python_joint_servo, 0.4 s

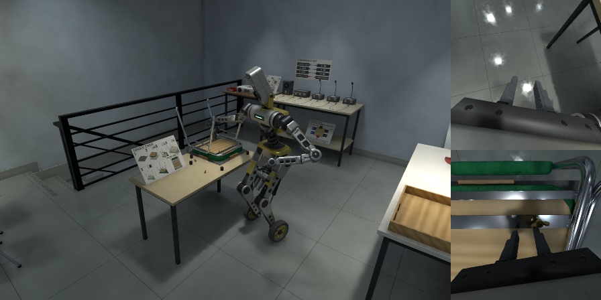R joints -37 49 57 56 -123 82 -2, 65 -717 713, -1 0 -100, -87 -49 0, 30. L joints -22 55 -19 128 -164 56 41, 329 268 720, 52 -7 -85, -14 -99 0, 34. Torso joints 373. Base. Camera 1430 1507 1720, -51 -76 -40, -83 56 0
right.servo_j([-0.637, 0.859, 0.990, 0.970, -2.147, 1.431, -0.033])
right.gripper.move(0.030)
left.servo_j([-0.386, 0.955, -0.335, 2.237, -2.858, 0.979, 0.716])
left.gripper.move(0.034)
torso.move(0.373)
base.move(0.000, 0.000, 0.000)

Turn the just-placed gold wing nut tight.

right.servo_j([-0.545, 0.962, 0.913, 0.769, -2.115, 1.386, -0.207])
left.servo_j([-0.389, 0.957, -0.333, 2.237, -2.859, 0.975, 0.717])
